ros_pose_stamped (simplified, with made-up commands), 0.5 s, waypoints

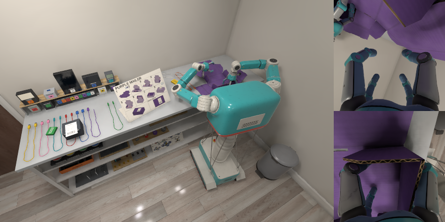R 419 -196 15, -1 1 -100, -79 62 1, 92, tips 0 -53 123, 53 0 123, 0 53 124, -53 0 123. L 578 -39 152, 37 -86 -36, 23 45 -86, 74, tips 0 44 123, 44 0 123, 0 -44 123, -44 0 123. Base. Camera -615 736 973, 66 -19 -73, -28 -96 0
right_pose: {position: {x: 0.4186, y: -0.1962, z: 0.0148}, orientation: {x: 0.437, y: -0.899, z: -0.007, w: 0.001}}
right_gripper: {position: 0.0925}
right_thumb: {thumb_x: 0.0000, thumb_y: -0.0532, thumb_z: 0.1232}
right_index: {index_x: 0.0533, index_y: 0.0000, index_z: 0.1232}
right_middle: {middle_x: 0.0000, middle_y: 0.0527, middle_z: 0.1235}
right_ring: {ring_x: -0.0529, ring_y: 0.0000, ring_z: 0.1232}
left_pose: {position: {x: 0.5784, y: -0.0390, z: 0.1519}, orientation: {x: -0.002, y: 0.824, z: -0.522, w: 0.220}}
left_gripper: {position: 0.0742}
left_thumb: {thumb_x: 0.0000, thumb_y: 0.0439, thumb_z: 0.1229}
left_index: {index_x: 0.0438, index_y: 0.0000, index_z: 0.1232}
left_middle: {middle_x: 0.0000, middle_y: -0.0437, middle_z: 0.1228}
left_ring: {ring_x: -0.0435, ring_y: 0.0000, ring_z: 0.1229}
base: {forward: 0.0000, left: 0.0000, turn_left: 0.000}

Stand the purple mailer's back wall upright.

right_pose: {position: {x: 0.4174, y: -0.1976, z: 0.0035}, orientation: {x: 0.437, y: -0.899, z: -0.006, w: 0.022}}
right_gripper: {position: 0.0898}
right_thumb: {thumb_x: 0.0000, thumb_y: -0.0512, thumb_z: 0.1233}
right_index: {index_x: 0.0523, index_y: 0.0000, index_z: 0.1233}
right_middle: {middle_x: 0.0000, middle_y: 0.0517, middle_z: 0.1225}
right_ring: {ring_x: -0.0531, ring_y: 0.0000, ring_z: 0.1247}
left_pose: {position: {x: 0.6047, y: -0.0357, z: 0.1158}, orientation: {x: -0.078, y: 0.740, z: -0.631, w: 0.218}}
left_gripper: {position: 0.0740}
left_thumb: {thumb_x: 0.0000, thumb_y: 0.0440, thumb_z: 0.1229}
left_index: {index_x: 0.0437, index_y: 0.0000, index_z: 0.1233}
left_middle: {middle_x: 0.0000, middle_y: -0.0440, middle_z: 0.1229}
left_ring: {ring_x: -0.0442, ring_y: 0.0000, ring_z: 0.1233}
